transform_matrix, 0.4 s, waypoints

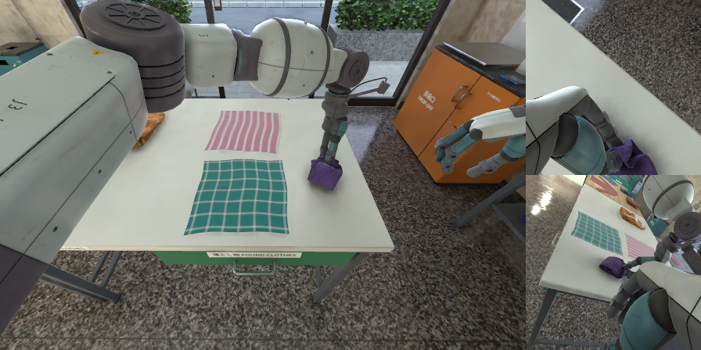R 572 -458 937, 0 0 -100, 38 93 0, 31, tips 21 32 153, 30 83 155, 6 84 154. L 704 -203 838, -68 19 -71, -68 18 71, 1, tips 20 -47 152, 30 -69 155, 6 -69 153. Base. Head 0 48. Camera 245 0 1271, 67 0 -74, 0 -100 0
right matrix: -0.927 0.376 0.003 0.572 0.376 0.927 0.001 -0.458 -0.003 0.002 -1.000 0.937; gripper: 0.031; thumb: 0.021 0.032 0.153; index: 0.030 0.083 0.155; middle: 0.006 0.084 0.154
left matrix: -0.263 -0.682 -0.682 0.704 -0.965 0.184 0.187 -0.203 -0.002 0.707 -0.707 0.838; gripper: 0.001; thumb: 0.020 -0.047 0.152; index: 0.030 -0.069 0.155; middle: 0.006 -0.069 0.153
base: 0.000 0.000 0.000
head: 0.003 0.838

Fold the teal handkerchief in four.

right index: 0.030 0.084 0.154
left matrix: -0.263 -0.732 -0.629 0.710 -0.965 0.199 0.172 -0.204 0.000 0.652 -0.758 0.841; gripper: 0.034; thumb: 0.022 -0.031 0.153; index: 0.029 -0.085 0.154; middle: 0.006 -0.085 0.154
